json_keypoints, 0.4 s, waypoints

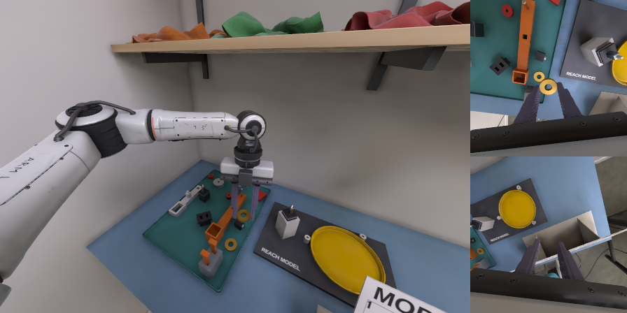R 334 -298 323, 0 -1 -100, -65 -76 1, 40. L 443 100 145, -17 -2 -98, 17 -99 -1, 39. Base. Camera 155 29 530, 80 27 -54, 32 -95 0
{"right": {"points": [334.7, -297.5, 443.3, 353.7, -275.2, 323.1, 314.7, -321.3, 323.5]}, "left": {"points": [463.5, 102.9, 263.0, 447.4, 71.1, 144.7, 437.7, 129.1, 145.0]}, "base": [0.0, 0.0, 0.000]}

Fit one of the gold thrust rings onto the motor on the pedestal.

{"right": {"points": [334.7, -298.0, 443.3, 353.7, -275.5, 323.2, 314.7, -321.6, 323.5]}, "left": {"points": [527.5, -16.2, 312.1, 515.4, -45.6, 193.9, 500.2, 0.8, 194.0]}, "base": [-0.1, 0.0, 0.000]}
